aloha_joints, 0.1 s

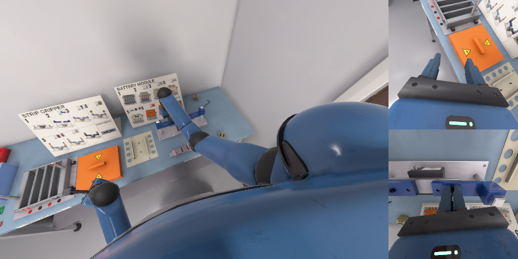R joints -12 39 66 0 -105 2, 641 -100 122, 0 0 -100, -16 99 0, 8. L joints 0 -23 142 -37 -87 -134, 364 352 180, 43 61 -67, 82 -57 0, 59. Torso joints 745. Base. Camera 95 -28 809, 51 -23 -83, -41 -91 0
[0.005, -0.401, 2.470, -0.650, -1.513, -2.336, 0.63, -0.201, 0.679, 1.151, 0.003, -1.830, 0.039, 0.09, 0.745, 0.000, 0.000, 0.000]

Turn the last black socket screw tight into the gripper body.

[0.003, -0.401, 2.470, -0.652, -1.515, -2.335, 0.63, -0.201, 0.677, 1.153, -0.002, -1.828, 0.499, 0.00, 0.745, 0.000, 0.000, 0.000]
